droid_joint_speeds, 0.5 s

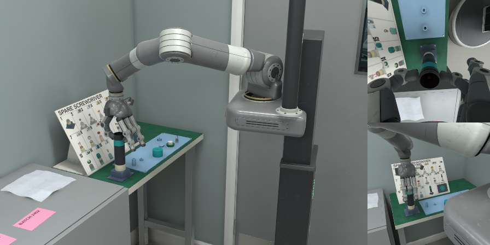R joints -54 69 -66 99 49 76 139, 614 88 159, -1 0 -100, -96 29 1, 45, tips 0 -34 158, 30 99 175, 0 34 160, -30 100 175. Torso joints 852. Base. Camera -200 1776 899, 29 -90 -34, -95 -30 0

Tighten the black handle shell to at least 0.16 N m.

[0.04, -0.08, 0.09, 0.00, -0.06, -0.11, -0.42, 0.68, 0.000, -0.001, 0.002, 0.000, 0.040, -0.027, 0.000, 0.000, 0.000, 0.000, 0.044, -0.030, 0.000, 0.000, 0.000, 0.000]
